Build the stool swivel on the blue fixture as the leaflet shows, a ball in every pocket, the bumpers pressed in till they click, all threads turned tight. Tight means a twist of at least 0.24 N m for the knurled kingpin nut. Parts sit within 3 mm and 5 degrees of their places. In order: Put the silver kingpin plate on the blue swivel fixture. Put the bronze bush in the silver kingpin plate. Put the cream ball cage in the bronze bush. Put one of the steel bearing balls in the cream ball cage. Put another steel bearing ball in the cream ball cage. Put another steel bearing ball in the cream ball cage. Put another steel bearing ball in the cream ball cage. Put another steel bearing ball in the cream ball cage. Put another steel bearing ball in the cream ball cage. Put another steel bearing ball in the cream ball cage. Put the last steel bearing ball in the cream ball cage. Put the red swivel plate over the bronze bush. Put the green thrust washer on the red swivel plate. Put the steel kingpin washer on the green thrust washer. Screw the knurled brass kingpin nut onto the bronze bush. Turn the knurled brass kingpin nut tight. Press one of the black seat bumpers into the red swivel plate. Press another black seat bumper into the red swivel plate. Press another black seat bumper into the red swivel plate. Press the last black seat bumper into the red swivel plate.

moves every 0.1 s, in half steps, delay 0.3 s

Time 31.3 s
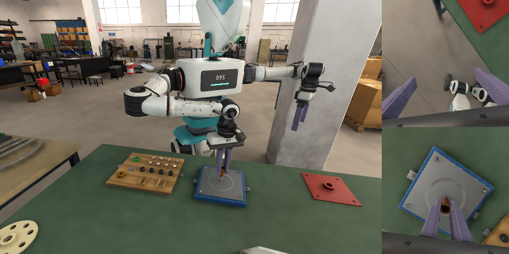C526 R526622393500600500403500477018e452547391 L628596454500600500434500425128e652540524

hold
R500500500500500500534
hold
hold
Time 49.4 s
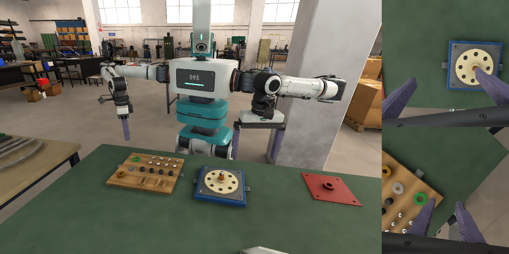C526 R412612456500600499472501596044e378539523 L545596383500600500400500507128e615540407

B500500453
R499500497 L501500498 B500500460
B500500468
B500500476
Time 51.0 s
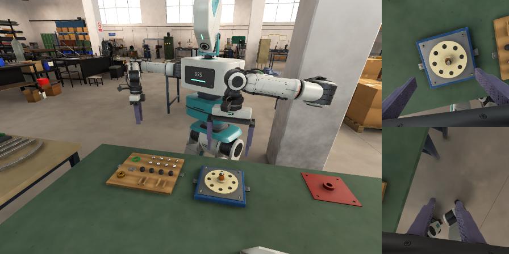C526 R418612498500600499497501600044e402539571 L530596395500600500405500531128e603541400

L503498502 B500500538
R501500498 B499500548
B499500556
R501500498500498500500 L502500501 B499500563
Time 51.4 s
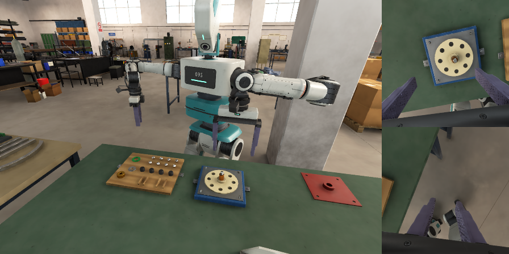C526 R419612490500600500491500600044e399539565 L537596395500600500403500525128e608540404

B499500569
B499500574
L503500499 B499500577
B499500579
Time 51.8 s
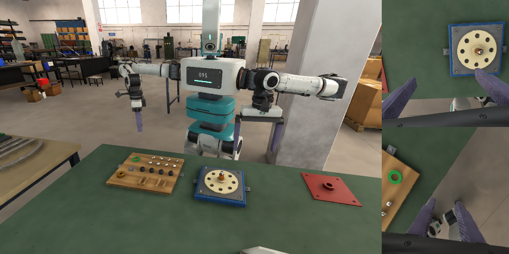C526 R426612471500600500473500596044e394539542 L559596398500600500400500508128e626540419

B499500579
B499500577
B499500574
B499500571
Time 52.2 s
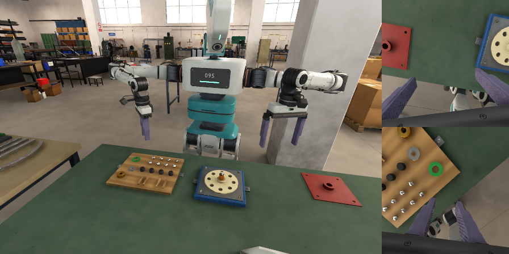C526 R440612449500600500451500587044e392539511 L587596409500600500401500484128e647541445

B499500565
B499500558
L498500499 B499500550
R499500502 B499500541
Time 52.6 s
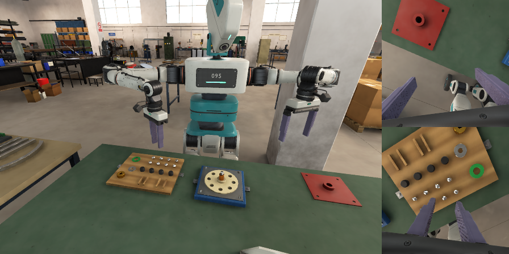C526 R458612431500600500433500574044e397539480 L610596425500600500407500463128e661541474

B500500531
L498500499 B500500521
R498500499 B500500510
R497500501 L498500499
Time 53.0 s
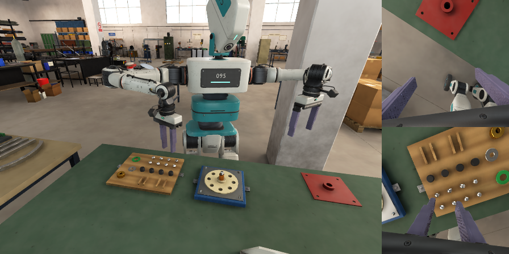C526 R471612423500600500423500564044e405539461 L622596437500600500413500450128e666541495

R497500501500502500500
hold
hold
R505526499500498500484
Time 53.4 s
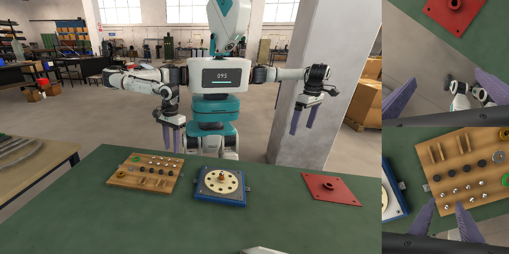C526 R473612421500600500421500562044e407539456 L624596440500600500415500448128e667541500

R511554497500496500500
R511562497500496500500
R511554497500496500500
R507532500
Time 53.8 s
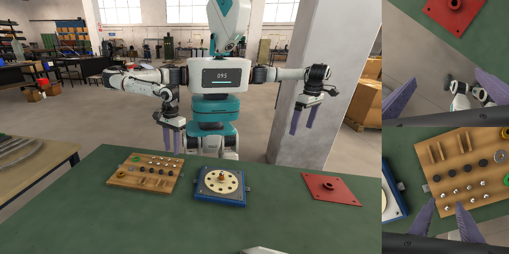C526 R474618421500600500421500561031e408541455 L624596440500600500415500448128e667541500

R503510499
hold
R500500500
R500504500
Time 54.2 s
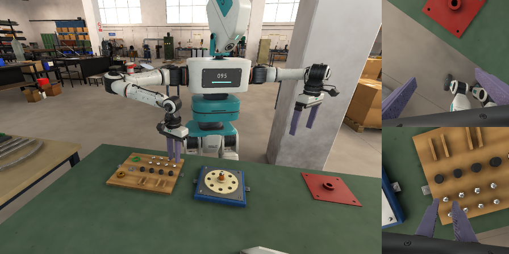C526 R476626421500600500420500560028e410544452 L624596440500600500415500448128e667541500

R498520499
R497536498
R498540499
R500532500
R500518500
